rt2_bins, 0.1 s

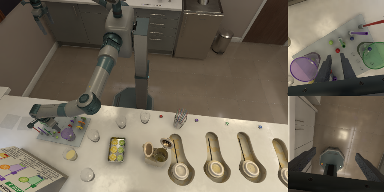R 621 2 396, 0 0 -100, 0 -100 0, 128. L 422 697 80, 0 -1 -100, 88 -47 0, 29. Base. Camera -222 1100 1202, 4 -55 -83, -100 -9 1

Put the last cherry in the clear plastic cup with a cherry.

0 128 128 128 128 128 128 0 129 127 126 129 128 126 198 128 128 128
